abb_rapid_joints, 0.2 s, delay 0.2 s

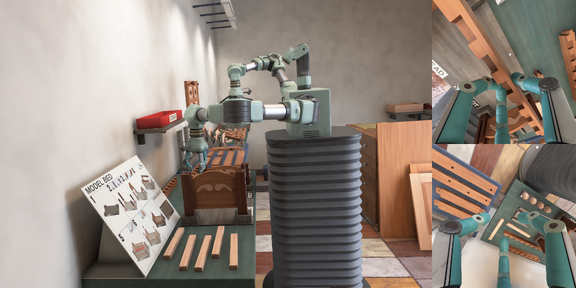R joints -14 132 27 118 -78 93 101, 363 -322 341, 0 0 -100, 0 100 0, 52, tips 0 -34 147, 29 17 147, -29 17 147. L joints 99 47 -100 102 -119 101 24, 510 252 156, 5 0 -100, 100 0 5, 13, tips 0 22 146, 6 -9 141, -6 -9 141. Torso joints 353. Base. Camera 239 1597 506, 13 -98 -17, -99 -12 -8
T_ROB_R: MoveAbsJ [-14.4,132.2,27.2,117.7,-78.0,93.1,101.2], vmax, fine, tool0;
T_ROB_R: g_MoveTo 52.0;
T_ROB_R: Set_thumb [0.0,-34.1,146.6];
T_ROB_R: Set_index [29.5,16.8,146.8];
T_ROB_R: Set_middle [-29.5,16.9,146.8];
T_ROB_L: MoveAbsJ [98.7,46.6,-99.6,102.3,-118.8,101.0,24.1], vmax, fine, tool0;
T_ROB_L: g_MoveTo 12.6;
T_ROB_L: Set_thumb [0.0,21.5,145.6];
T_ROB_L: Set_index [5.9,-8.9,141.2];
T_ROB_L: Set_middle [-6.0,-8.9,141.2];
Set_torso [352.7];
Set_base [0.0,0.0,0.0];

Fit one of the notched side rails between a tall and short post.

T_ROB_R: g_MoveTo 52.4;
T_ROB_R: Set_thumb [0.0,-34.3,146.7];
T_ROB_R: Set_index [29.8,16.9,146.9];
T_ROB_R: Set_middle [-29.9,16.9,146.9];
T_ROB_L: MoveAbsJ [98.0,46.6,-99.6,102.4,-119.1,100.4,24.5], vmax, fine, tool0;
T_ROB_L: g_MoveTo 0.0;
T_ROB_L: Set_thumb [0.0,2.2,136.2];
T_ROB_L: Set_index [-5.1,3.2,131.3];
T_ROB_L: Set_middle [5.2,3.2,131.2];
